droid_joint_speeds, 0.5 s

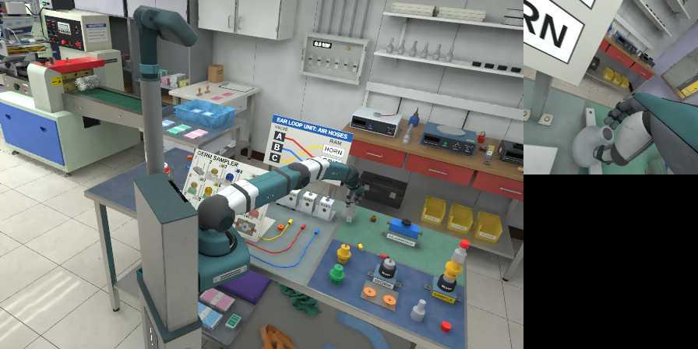R joints -8 78 31 33 7, 852 130 928, 0 7 -100, 100 5 0, 40, tips 14 17 125, 24 72 125, 7 72 125. Torso joints 701. Base. Camera -339 -770 1786, 52 72 -47, 84 -54 9

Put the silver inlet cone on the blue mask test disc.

[-0.01, 0.04, -0.07, 0.04, -0.22, 0.54, 0.001, 0.003, 0.000, 0.000, 0.000, 0.000, 0.000, 0.000, 0.000, 0.000, 0.000, 0.000, 0.000]
